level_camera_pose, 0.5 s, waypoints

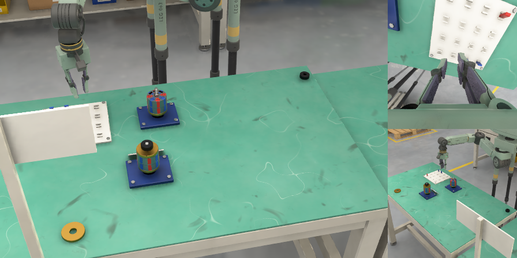R -347 989 1297, 0 100 0, -89 0 -46, 23. Base. Camera 1088, 0 67 75, 100 0 0
R413747574500600500411500454023 B500500500

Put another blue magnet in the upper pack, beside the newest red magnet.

R400758576500600500402500480023
